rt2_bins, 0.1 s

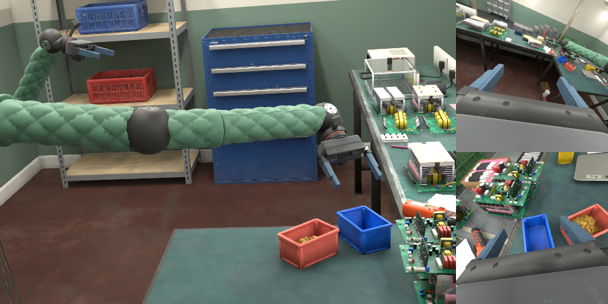R 812 -968 165, -27 -78 -57, -94 33 0, 110. L 684 80 417, 57 -78 -27, -79 -61 11, 110. Camera -328 -1942 761, 57 76 -32, 78 -62 -8

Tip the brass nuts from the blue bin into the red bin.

0 129 130 131 128 128 128 0 128 128 128 128 128 128 0
